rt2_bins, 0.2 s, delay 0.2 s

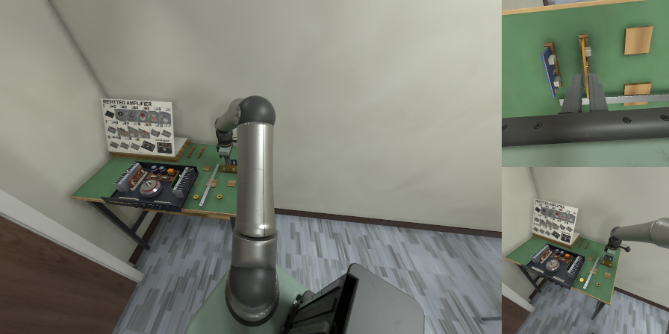R 476 -369 78, 0 0 -100, -50 87 0, 8. Camera -18 85 688, 43 -57 -70, -80 -60 0

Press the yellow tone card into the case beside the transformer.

0 128 128 127 128 128 128 210
